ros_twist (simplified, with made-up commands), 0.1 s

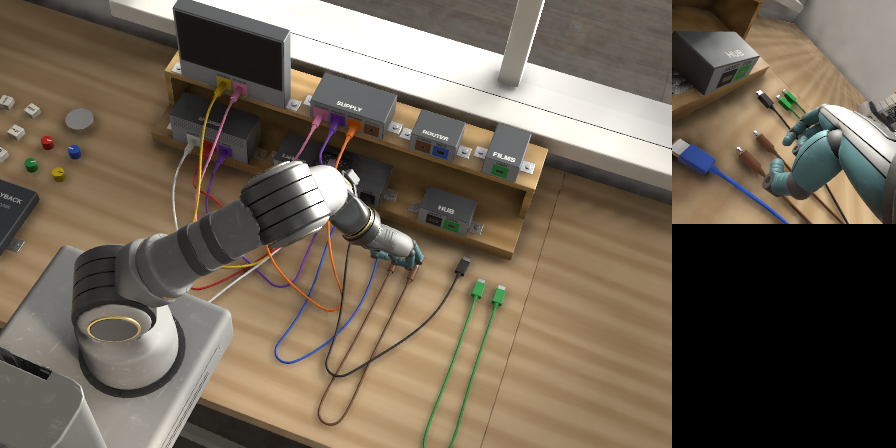R 423 -271 824, 11 -4 -99, 8 -100 5, 11, tips 14 22 90, 15 56 91, 5 37 62. Base. Camera -397 -458 2160, 53 19 -83, 39 -92 4

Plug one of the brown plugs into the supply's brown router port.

twist: {linear: {x: 0.034, y: 0.011, z: -0.060}, angular: {x: 0.00, y: 0.00, z: -0.29}}
gripper: {position: 0.011}
thumb: {thumb_x: 0.000, thumb_y: 0.000, thumb_z: 0.000}
index: {index_x: 0.000, index_y: 0.000, index_z: 0.000}
middle: {middle_x: 0.000, middle_y: 0.000, middle_z: 0.000}
cmd_vel: {linear: {x: 0.000, y: 0.000}, angular: {z: 0.00}}
